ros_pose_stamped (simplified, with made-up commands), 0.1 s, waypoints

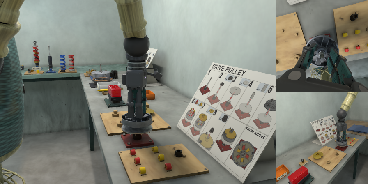R 540 -220 916, 0 -1 -100, -70 -72 1, 45. Camera 122 -948 1186, 49 84 -23, 87 -50 0
pose: {position: {x: 0.5403, y: -0.2200, z: 0.9163}, orientation: {x: 0.926, y: -0.377, z: 0.002, w: 0.004}}
gripper: {position: 0.0452}

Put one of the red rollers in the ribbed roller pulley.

pose: {position: {x: 0.5401, y: -0.2195, z: 0.9262}, orientation: {x: 0.924, y: -0.383, z: 0.003, w: 0.004}}
